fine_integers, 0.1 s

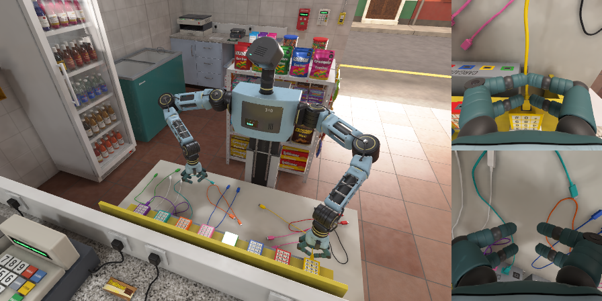R 312 -284 95, 1 0 -100, -59 81 0, 25, tips 19 -21 109, 19 21 109, -19 21 109, -19 -21 109. L 520 340 100, 8 0 -100, -2 100 0, 0, tips 19 5 106, 19 -4 106, -19 -11 106, -19 11 107. Base. Camera 1125 197 1013, -75 -28 -61, -35 94 0
31156,-28437,9525,-9702,29812,-16,2517,1860,-2051,10937,1857,2085,10934,-1857,2056,10940,-1857,-2068,10950,51981,33990,10030,-376,30653,-37,0,1856,545,10588,1857,-427,10585,-1857,-1087,10644,-1857,1100,10657,0,0,0

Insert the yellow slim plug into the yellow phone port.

31330,-28443,9454,-9704,29824,9,2517,1860,-2056,10932,1857,2093,10925,-1857,2063,10930,-1857,-2077,10941,51967,33971,10049,-361,30695,-39,0,1856,244,10239,1857,223,9835,-1857,-39,9794,-1857,48,9804,26,2,-6
